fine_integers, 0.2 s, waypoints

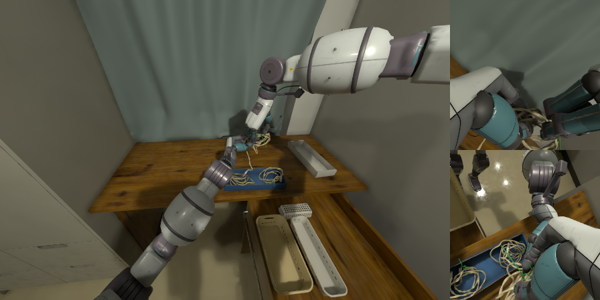R 748 -155 425, 41 -30 -86, -43 77 -47, 11, tips 21 36 153, 23 80 155, 9 54 93. L 768 -123 375, 44 -90 -4, -90 -44 -1, 0, tips 23 -51 151, 30 -67 153, 6 -68 152. Base. Head 0 36. Camera 173 0 751, 81 0 -58, 0 -100 0
74811,-15482,42451,-7582,26456,-5894,1115,2142,3589,15304,2307,8047,15468,887,5442,9299,76765,-12330,37549,15695,-9898,15235,0,2304,-5126,15085,2971,-6745,15263,560,-6773,15214,0,0,0,17,6205

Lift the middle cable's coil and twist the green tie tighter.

74803,-15482,42467,-7582,26453,-5895,784,2189,4137,15154,2407,7398,15319,886,5443,9150,76758,-12327,37572,15696,-9894,15240,6,2457,-7136,14176,2915,-5373,14682,604,-6283,14995,-2,13,3,17,6198
